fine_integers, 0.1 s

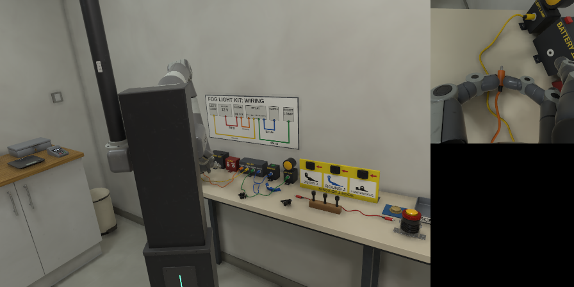R 602 -6 44, 72 16 -67, 48 -81 33, 5, tips 0 -17 158, 30 95 176, 0 11 160, -30 99 175. Base. Camera -986 -242 733, 95 9 -31, 6 -99 -10
60195,-649,4419,26317,9225,12231,450,0,-1663,15778,3034,9477,17604,0,1117,15967,-3035,9920,17499,0,0,0

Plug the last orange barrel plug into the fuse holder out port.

60651,-3515,4311,25884,5480,11067,0,0,-164,14779,3034,9455,17612,0,-1183,14369,-3034,9916,17502,2,0,-4
